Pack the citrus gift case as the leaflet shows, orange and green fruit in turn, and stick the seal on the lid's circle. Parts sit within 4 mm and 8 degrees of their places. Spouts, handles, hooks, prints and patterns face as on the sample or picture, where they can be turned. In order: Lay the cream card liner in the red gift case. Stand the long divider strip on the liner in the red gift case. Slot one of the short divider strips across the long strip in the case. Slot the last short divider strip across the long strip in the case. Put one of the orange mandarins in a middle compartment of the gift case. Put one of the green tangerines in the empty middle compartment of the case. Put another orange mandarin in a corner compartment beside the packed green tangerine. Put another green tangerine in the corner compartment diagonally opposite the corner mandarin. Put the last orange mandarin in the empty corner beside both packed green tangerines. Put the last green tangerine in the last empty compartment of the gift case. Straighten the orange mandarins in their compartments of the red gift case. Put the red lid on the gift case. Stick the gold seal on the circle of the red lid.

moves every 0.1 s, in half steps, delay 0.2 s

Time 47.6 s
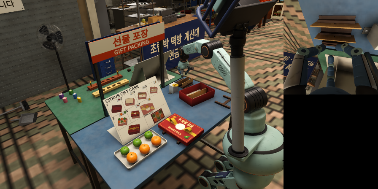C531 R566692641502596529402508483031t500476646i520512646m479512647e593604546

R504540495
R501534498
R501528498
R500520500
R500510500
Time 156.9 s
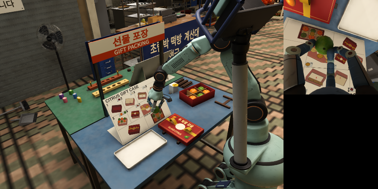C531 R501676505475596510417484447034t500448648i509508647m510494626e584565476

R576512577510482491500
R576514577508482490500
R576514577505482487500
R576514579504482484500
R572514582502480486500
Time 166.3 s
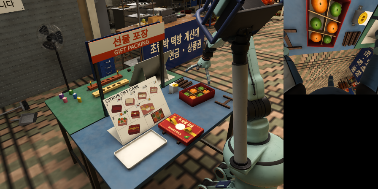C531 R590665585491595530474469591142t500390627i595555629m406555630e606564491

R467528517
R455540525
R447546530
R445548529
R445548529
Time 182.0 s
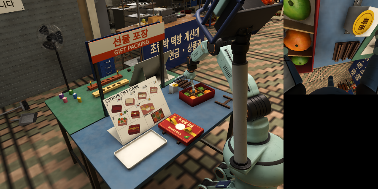C531 R570695608491595530474469591142t500392627i595555629m406555630e595588520

R532430464
R549432444
R557434435
R559438436
R551446443
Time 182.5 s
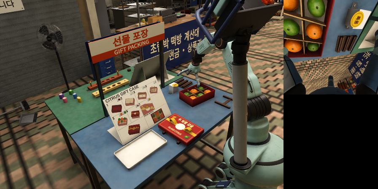C531 R581675595491595530474469591142t500392627i595555629m406555630e601573505

R541456454
R530468465
R520480478
R510490491
R503498497
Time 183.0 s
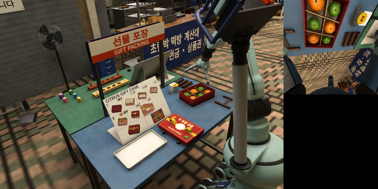C531 R590666585491595530474469591142t500392627i595555629m406555630e606565492

hold
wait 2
R494500493501492498500t500512510i489493508m511493508
R487502484500480494500
R480504475502468490500t500512510i489494508m511493508
R472506467501460487500t500512509i491495507m509495507
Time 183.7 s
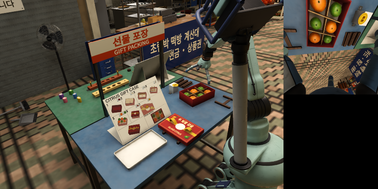C531 R589666584491595529469469590142t500397633i590551633m411552633e606564490

R468508463501454487500t500511508i489494508m510494508
R467508460501452487500t500512507i489494508m510494508
R467508458502448486500t500510504i489494506m511494506
R466508458502448486500t500509502i490494503m512493503
R467506460501450487500t500506500i490494501m511494501
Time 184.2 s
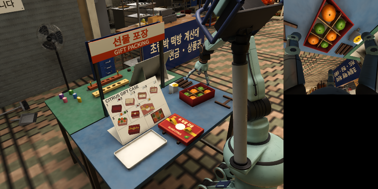C531 R581668573491596527428475565142t500417646i572542646m427542646e604562485

R468506461501450487500t500504500i490494500m510495500
R467508458501450487500t500504500i490495500m509495500
R465508460500450489500t500509500i490495500m509495500
R467508460498450488500t500509500i490494500m509494500
R467508460499450487500t500509500i490494500m509495500
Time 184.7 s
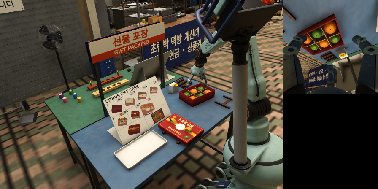C531 R571670562490597524404484523118t500428647i556533647m444533647e604561480

R466508458501448487500t500508500i490494500m509495500
R467506458500450489500t500508500i490494500m509495500
R467506460500450489500t500509500i490494500m509494500
R467508460500450489500t500509500i490494500m510494500
R467508458498450488500t500509500i490494500m510494500
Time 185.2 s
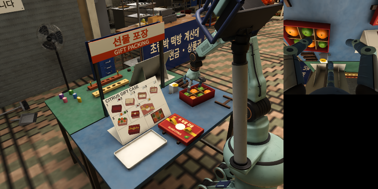C531 R563672551491597520402495480090t500441647i543525647m456526647e603560477

R467508460498450488500t500509500i489494500m511494500
R467508460497450490500t500510500i494497500m510494500
R467508460497450490500t500512500i495497500m505497500
R467508460497450490500t500512500i497498500m504498500
R466508458497448490500t500509500i499499500
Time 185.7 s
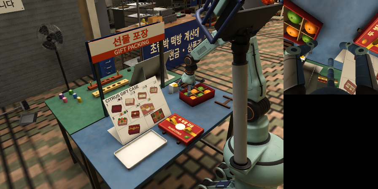C531 R554674540492599516423504437058t500456647i529517647m471517647e601560476

R466508458497448492500t500509497i487493495m513493495
R467508460497450492500t500505500i499499500m501499500
R467506460495448491500t500508498i491495497m508495497
R465506460495448491500t500500501i505503502m495503502
R465508460495450491500
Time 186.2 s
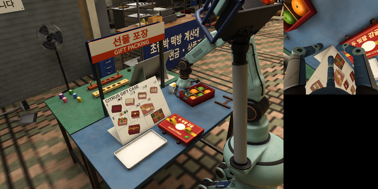C531 R545676529495599510463508408038t500470646i522513645m478513645e598561476

R467510458492448492500
R467508460492448492500
R467508460493450495500
R466508458493450495500
R466508458492448494500
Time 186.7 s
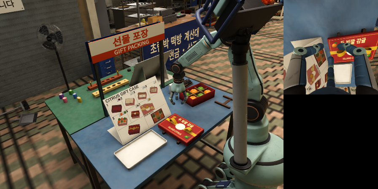C531 R536678517500600503511503401043t500470647i526515647m474515647e593562477

R467508460491448496500
R468510463490452498500
R474520468492460499500
R482530475494470498500
R488530487496482498500
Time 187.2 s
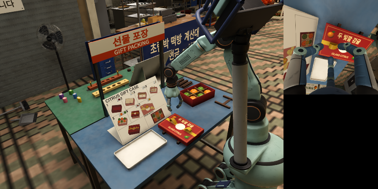C531 R527681505504600496558494419044t500470647i526515647m474515647e586565478

R493526495497492501500
R498514499499498502500
R500504500
hold
hold
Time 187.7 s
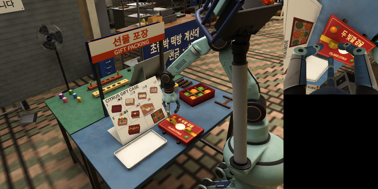C531 R525687504505600494565493424044t500470647i526515647m474515647e582568480

hold
R503514497
R505528493
R503538493
R502542494
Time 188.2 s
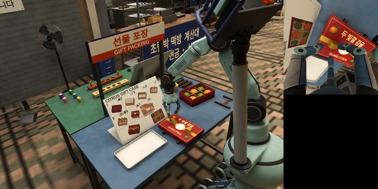C531 R526691503505600494565493424044t500470647i526515647m474515647e581568480

R502536496
R503530497
R503524499
R500518500
R498510499
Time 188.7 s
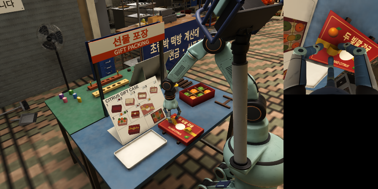C531 R526699502505600494565493424044t500470647i526515647m474515647e576572482

hold
R500500500
R500500500500498500500
hold
hold
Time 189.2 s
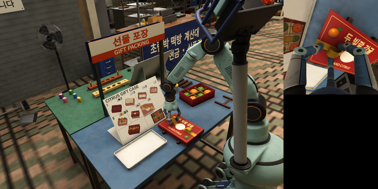C531 R526700502505600495565493425044t500470647i526515647m474515647e575572483

Ri491495500m509495500
Ri489494500m511494500
Ri489493500m512493500
Ri488493498m513492498
Ri487493497m514492496
Ri485494496m516492494
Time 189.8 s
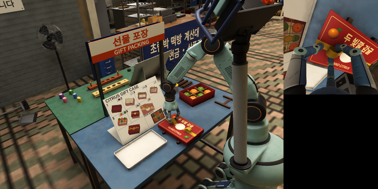C531 R526700502505600495565493425029t500470647i517509648m483508648e575572483

Rm516495494
Ri485497495m515497494
Ri485498495
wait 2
R499486502
R499466502
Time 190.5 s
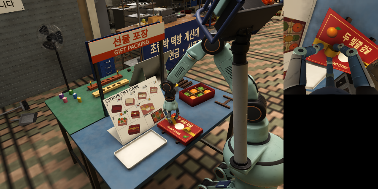C531 R526700502505600495566493425027t500470647i517506649m484505648e575572483

R500438500
R502416501500502500500
R503402503500508500500
R504398506503518499500
R507406514503532499500
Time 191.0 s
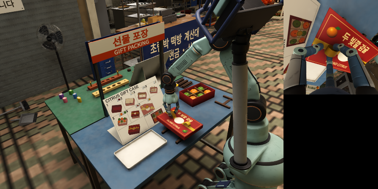C531 R527679502504600495562494422027t500470647i517506649m484504648e585565478

R511422520503544499500
R513434525504552500500
R512442524504554500500
R512446522504552500500
R512446524504552500500
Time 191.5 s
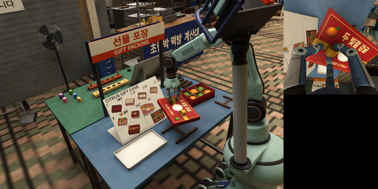C531 R529661507502600497527497404027t500470647i517506649m484504648e596560473

R513446525504552502500
R513446525504552502500
R513446525504554502500
R512446524504554502500
R512446524504552502500
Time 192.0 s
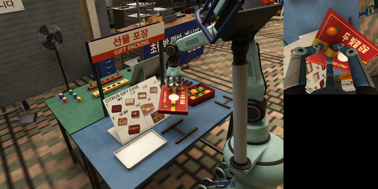C531 R533646514501600501477501403027t500470647i517506649m484504648e602558470

R513446525503552503500
R514446523503552503500
R514448523503554503500
R512450524503554503500
R513454527503552503500
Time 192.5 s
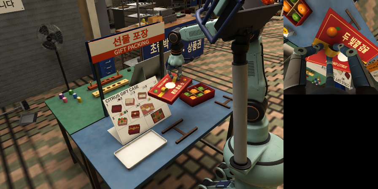C531 R536631521499600504432502426027t500470647i517506649m484504648e606557468

R515456528502552505500
R515456528502552505500
R515458528502552505500
R515462528502552505500
R516466530502552505500
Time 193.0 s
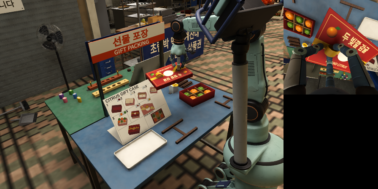C531 R540618529497600507404499473027t500470647i517506649m484504648e607557468

R517470533502552505500
R516480535500552504500
R517488537500554504500
R520504541502552505500
R524520542502552505500
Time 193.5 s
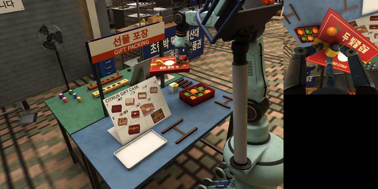C531 R545612539497600510403495523027t500470647i517506649m484504648e605558470

R524530540500552504500
R526538537499552502500
R526544532501552503500
R526546526501554503500
R528546522501554503500
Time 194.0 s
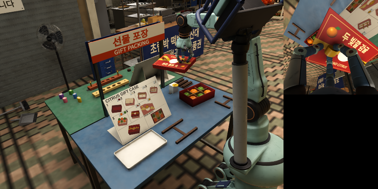C531 R551621549499599511423492563027t500470647i517506649m484504648e604559473

R528546522501552503500
R526548521501552503500
R527550520501554503500
R527550518501554503500
R526550515501552503500
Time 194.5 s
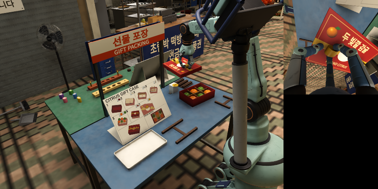C531 R559634555502599510464491593027t500470647i517506649m484504648e603559476

R528552516501552503500
R528552516502552501500
R526552515502552501500
R526552515502554501500
R528552516502554501500
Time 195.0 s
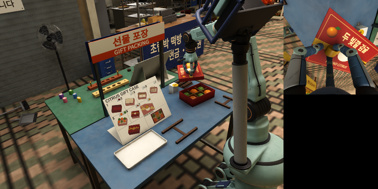C531 R567650559506599509519490598027t500470647i517506649m484504648e602561480

R528552516504552502500
R527552513504552502500
R527550513504552500500
R526552515504552500500
R524550514506550500500
